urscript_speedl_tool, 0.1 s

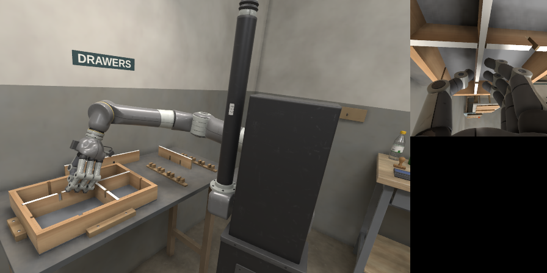R -425 420 700, -21 90 -38, 80 -7 -59, 20, tips 0 -23 176, 30 21 178, 0 21 178, -30 20 178. Base. Camera 499, 3 27 96, 99 -10 0

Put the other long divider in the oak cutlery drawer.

speedl(in_tool([-0.032, -0.032, -0.153, 0.16, 0.06, 0.52]), a=5)
rq_move(221)
set_thumb([0.000, 0.000, 0.000])
set_index([0.000, 0.000, 0.000])
set_middle([0.000, 0.000, 0.000])
set_ring([0.000, 0.000, 0.000])
set_base([0.000, 0.000, 0.00])
